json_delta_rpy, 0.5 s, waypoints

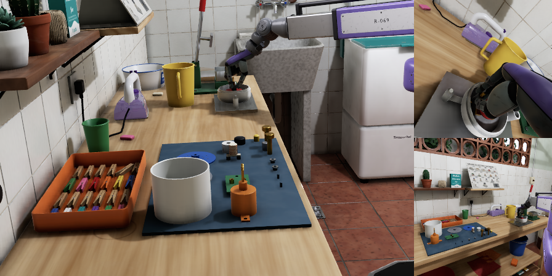R 354 -666 86, 7 -1 -100, 72 -69 6, 5, tips 14 37 121, 23 59 122, 6 55 123, -8 28 64, -17 31 57. Base. Camera 1371 894 513, -47 -82 -32, -86 51 -6

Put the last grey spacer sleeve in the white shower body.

{"arm": {"position": {"x": 0.1, "y": 0.5, "z": -10.7}, "rotation": {"roll": -0.1, "pitch": 0.0, "yaw": 0.0}, "grip": 0.00, "thumb": {"thumb_x": -0.6, "thumb_y": 8.9, "thumb_z": -3.5}, "index": {"index_x": -0.1, "index_y": -1.8, "index_z": -0.5}, "middle": {"middle_x": -0.2, "middle_y": -7.7, "middle_z": -3.7}, "ring": {"ring_x": -0.4, "ring_y": 0.0, "ring_z": -1.2}, "little": {"little_x": 0.4, "little_y": 0.0, "little_z": 0.9}}}
